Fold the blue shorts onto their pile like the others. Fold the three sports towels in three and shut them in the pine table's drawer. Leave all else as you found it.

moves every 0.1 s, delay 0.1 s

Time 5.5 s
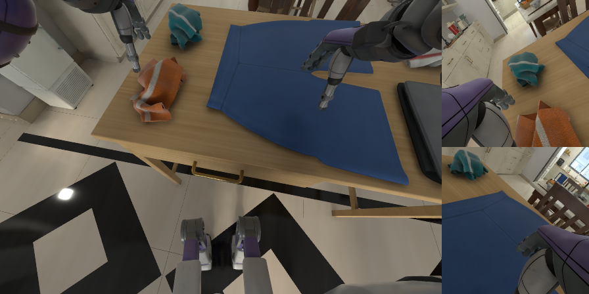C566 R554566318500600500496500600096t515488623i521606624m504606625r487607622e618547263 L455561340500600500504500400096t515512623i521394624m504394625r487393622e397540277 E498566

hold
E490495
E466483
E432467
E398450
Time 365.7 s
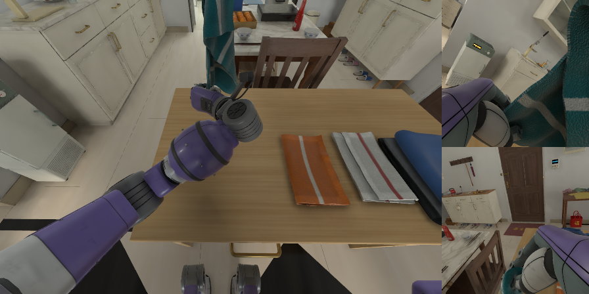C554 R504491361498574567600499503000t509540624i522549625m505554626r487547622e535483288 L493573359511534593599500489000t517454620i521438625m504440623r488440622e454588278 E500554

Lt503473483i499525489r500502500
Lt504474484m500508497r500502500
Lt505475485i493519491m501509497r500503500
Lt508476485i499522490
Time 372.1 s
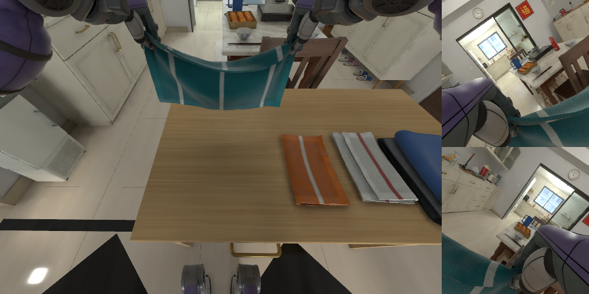C554 R544544357494594534485465593000t510541624i522549625m504554626r487547622e612512272 L460544357506594534483535408000t512449619i522444625m504440626r488449622e397541279 E500554

hold
hold
hold
hold
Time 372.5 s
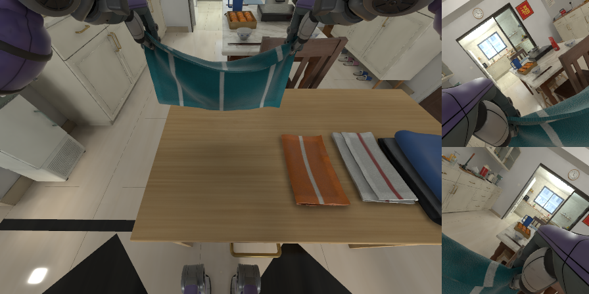C554 R544544357494594534485465593000t510541624i522549625m504554626r487547622e612512272 L460544357506594534483535408000t512449619i522444625m504440626r488449622e397541279 E500554

hold
hold
hold
hold
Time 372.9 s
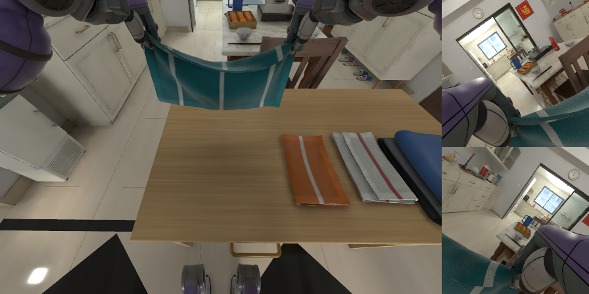C554 R544544357494594534485465593000t510541624i522549625m504554626r487547622e612512272 L460544357506594534483535408000t512449619i522444625m504440626r488449622e397541279 E500554

hold
hold
hold
hold
hold
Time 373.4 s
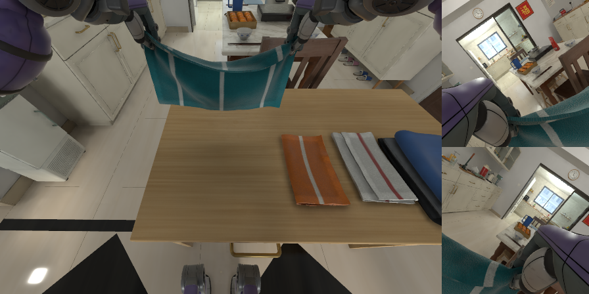C554 R544544357494594534485465593000t510541624i522549625m504554626r487547622e612512272 L460544357506594534483535408000t512449619i522444625m504440626r488449622e397541279 E500554

hold
hold
hold
R502501500 L499500500
R504501500 L498501500
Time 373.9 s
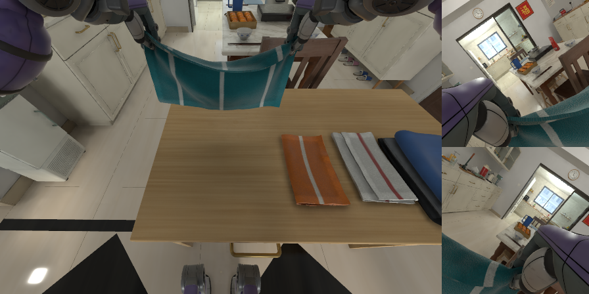C554 R544544357494594534485465593000t510541624i522549625m504554626r487547622e612512272 L460544357506594534483535408000t512449619i522444625m504440626r488449622e397541279 E500554

R505502500 L497502500
R506502500 L497502500
R507502500 L496502501
R507502500 L496502501
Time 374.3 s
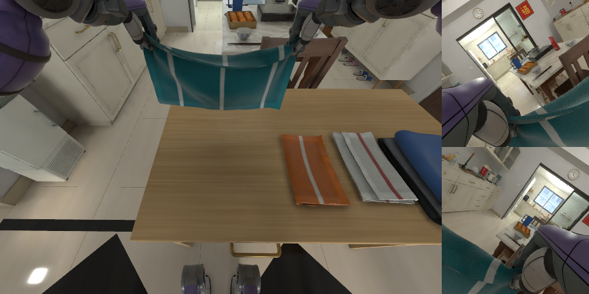C554 R546544357494594534485465593000t510541624i522549625m504554626r487547622e613512271 L459544357506594534483535408000t512449619i522444625m504440626r488449622e397542279 E500554

R506502500499500499500 L496502500
hold
R502500500 L498501500
hold
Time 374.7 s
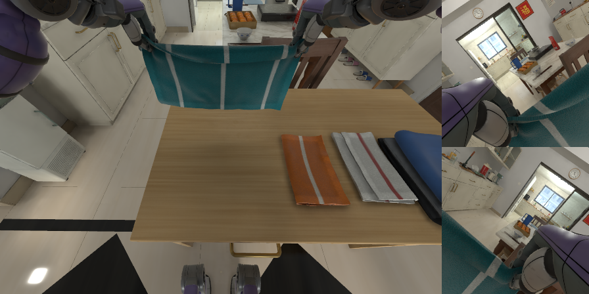C554 R548545357495594533484466593000t510541624i522549625m504554626r487547622e613513270 L458545357506594534483535408000t512449619i522444625m504440626r488449622e396542278 E500554

hold
hold
hold
hold
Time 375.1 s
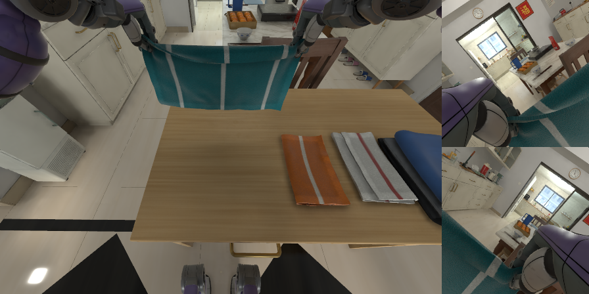C554 R548545357495594533484466593000t510541624i522549625m504554626r487547622e613513270 L458545357506594534483535408000t512449619i522444625m504440626r488449622e396542278 E500554

hold
hold
hold
hold
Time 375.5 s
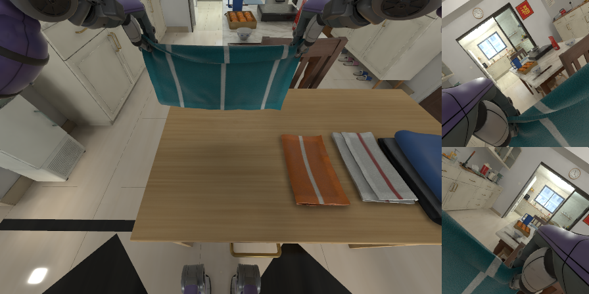C554 R548545357495594533484466593000t510541624i522549625m504554626r487547622e613513270 L458545357506594534483535408000t512449619i522444625m504440626r488449622e396542278 E500554

hold
hold
hold
hold
